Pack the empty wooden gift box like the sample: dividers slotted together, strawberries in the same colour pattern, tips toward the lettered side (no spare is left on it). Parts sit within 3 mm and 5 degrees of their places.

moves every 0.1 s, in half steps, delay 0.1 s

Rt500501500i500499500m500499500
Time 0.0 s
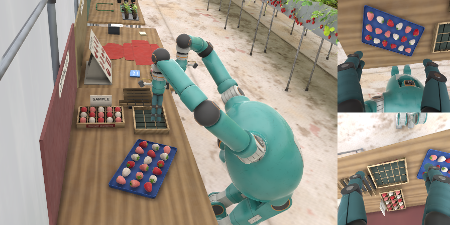C530 R529692657499600500497500400126t500425646i512574647m488574647e564663717 L502682572500600500503500600126t500575645i512426647m488426647e546652518

R500498500t500509500i500491500m500491500
R500494500t500512500i500488500m500488500
R500494500t500511499i500489499m500489499
Rt500508499i500490499m500490499
Rt500506500i500489500m500489500e494504499
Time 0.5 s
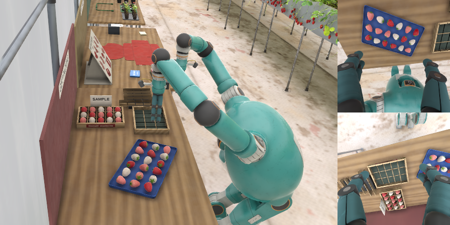C530 R529691657499600500497500400108t500437646i512562647m488562647e564663717 L502682572500600500503500600126t500575645i512426647m488426647e546652518

Rt500506500i500488500m500488500
R500500500t500506500i500488500m500488500
Rt500507500i500488500m500488500
R500496500t500508500i500488500m500488500e493504500 L500496500
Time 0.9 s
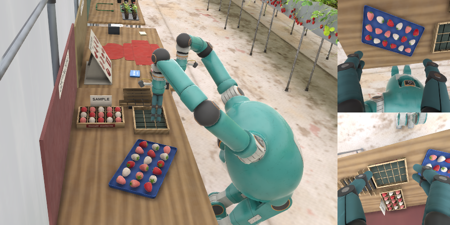C530 R529691657499600500497500400086t500445646i512548647m488548647e563663717 L502682572500600500503500600126t500575645i512426647m488426647e546652518

R502484499t500509500i500488500m500488500e473514500 L503484500e479512498
R503466500501500502500t500509500i500488500m500488500e469506497 L503466500500500503500e467514499
R500454500t500509500i500488500m500488500e485480496 L500454500e478492503
R502450499t500509500i500488500m500488500e499460496 L503448500e496466508
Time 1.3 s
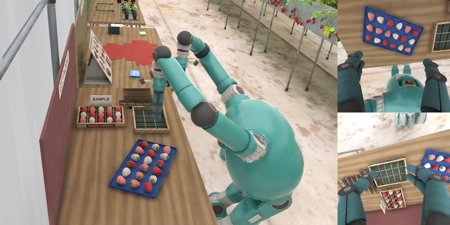C530 R529687657499600500497500400062t500455646i512534647m488534647e559664717 L502678572499600500503500600126t500575645i512426647m488426647e542654517

R503456500t500512500i500495500m500495500e506458498 L503456500e505458507
R498474501t500512500i500495500m500495500e507464503 L497474500e506464501
R493494500499500498500t500512500 L493496500500500497500
Rt500502500
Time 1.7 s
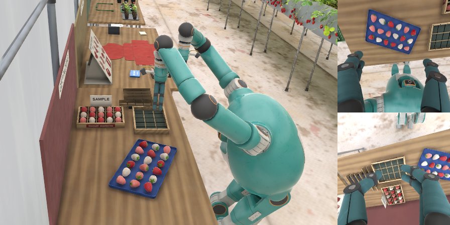C530 R530677658499600500497500400039t500468646i512524647m488524647e559656716 L503669572499600500503500600126t500575645i512426647m488426647e542646519

Rt500508498i500491498m500491498
Rt500503500i500499500m500499500
Rt500509498i500495499m500495499
Rt500501501i500503501m500503501
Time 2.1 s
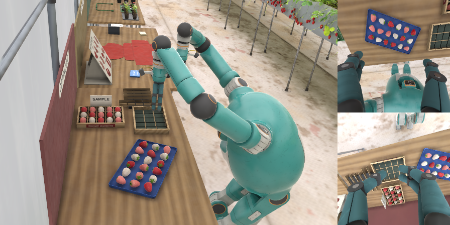C530 R529678657499600500497500400025t500476645i512518646m488518646e559656716 L502670572500600500503500600126t500575645i512426647m488426647e542646519

Rt500500501 B501501508
B503502523
B504504540
B505506554
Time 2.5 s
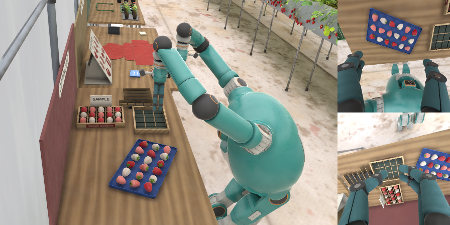C530 R527678655499600500500500400026t500478646i512520647m488520647e555656714 L503669568500600500500500600126t500575645i512426647m488426647e544646516

B507507563
L500500497 B507507566
B507507564
B506506557
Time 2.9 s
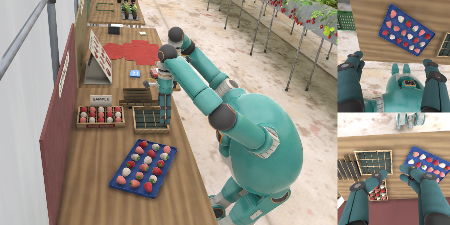C530 R516678633499600500518500402026t500478646i512520647m488520647e534656697 L508669544500600501482499598126t500575645i512426647m488426647e559646500

B505505545
B503503530
B501501513
hold
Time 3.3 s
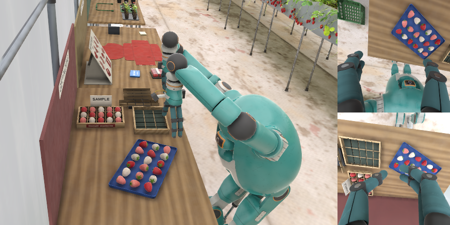C530 R511678615499600500532500405026t500478646i512520647m488520647e519656681 L515670525500600501468499595126t500575645i512426647m488426647e572646489

hold
hold
hold
R493512517e510504522
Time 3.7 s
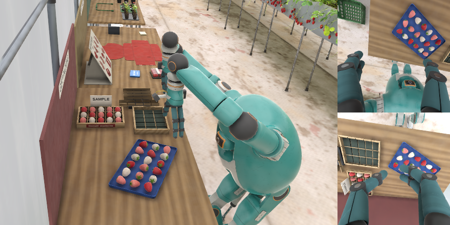C530 R511678615499600500532500405026t500478646i512520647m488520647e519656681 L516669526500600500468500595126t500575645i512426647m488426647e572646489

R485526542500502500500e523508543
R474542567500504500500e529524563
R466554585500506500500e534538574
R463562594500506500500e544540577
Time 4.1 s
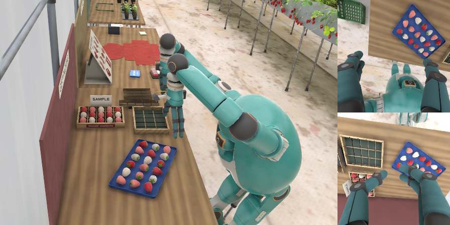C530 R508683623499600499531500405026t500478646i512520647m488520647e523658689 L516670525500600500468499595126t500575645i512426647m488426647e572646489

R463562597500504500500
R463562597502504499500
R463562597502506499500
R463562597501506502500
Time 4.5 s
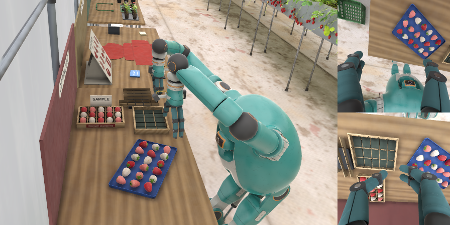C530 R499697644500600499527499404026t500478646i512520647m488520647e533667705 L516669525500600500468499595126t500575645i512426647m488426647e572646489

R463562597501506502500
R463562597
R463562597500504500500
R463562597501506502500
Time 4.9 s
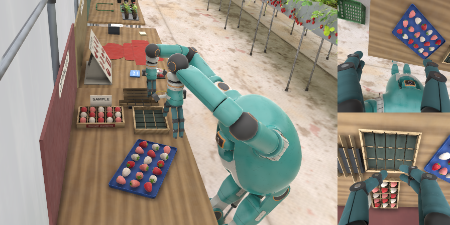C530 R491711665500600500523500403026t500478646i512520647m488520647e544672714 L516669525500600500468499595126t500575645i512426647m488426647e572646489

R463562597501506502500
R462562595501506502500
R463562594500506500500
R465560593500506500500
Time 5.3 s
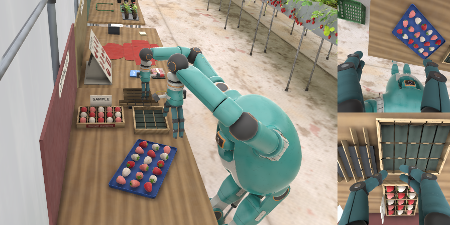C530 R482725687500600499519499402026t500478646i512520647m488520647e550673717 L516669525500600500468499595126t500575645i512426647m488426647e572646489

R468558586503504500500
R479548557
R490538527501502502500
R496520508
